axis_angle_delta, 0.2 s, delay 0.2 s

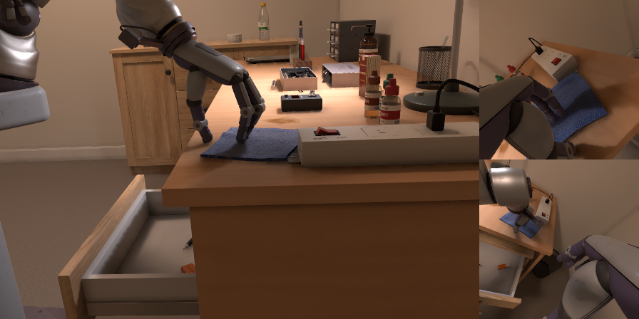R 477 137 960, 0 0 -100, 80 60 0, 106, tips 16 -12 136, 28 115 137, 6 116 138, -18 116 134. L 573 435 768, 4 3 -100, -73 -68 -6, 42, tips 16 -21 137, 25 -80 138, 6 -80 138, -14 -81 134. Camera 1140 126 942, -81 48 -32, 52 85 -5

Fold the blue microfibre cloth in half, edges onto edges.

right position: 0.0 0.0 0.0
left position: 0.4 0.3 -0.4; rotation: 0.70 -0.72 -0.03 2.2; gripper: 1.0; thumb: 0.2 -2.7 -0.7; index: -0.1 1.5 -0.3; middle: 0.0 0.9 -0.3; ring: 0.0 0.7 0.0
